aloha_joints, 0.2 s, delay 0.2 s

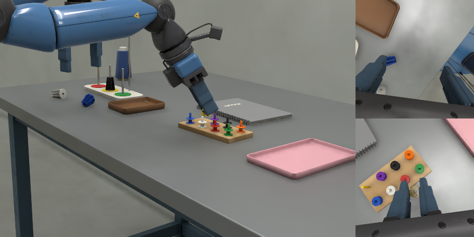R joints 0 21 75 -10 -67 -162, 675 -247 74, 49 -15 -86, -29 -96 1, 19. L joints -18 18 95 0 -113 133, 514 78 126, 1 0 -100, -90 -43 -1, 94. Torso joints 777. Camera 87 -1111 323, 49 83 -26, 86 -51 2
[-0.308, 0.313, 1.665, -0.001, -1.971, 2.322, 1.00, -0.005, 0.372, 1.313, -0.167, -1.171, -2.824, 0.21, 0.777]

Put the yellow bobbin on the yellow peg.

[-0.308, 0.313, 1.665, 0.000, -1.971, 2.322, 1.00, -0.122, 0.518, 1.066, -0.163, -1.070, -2.822, 0.00, 0.777]
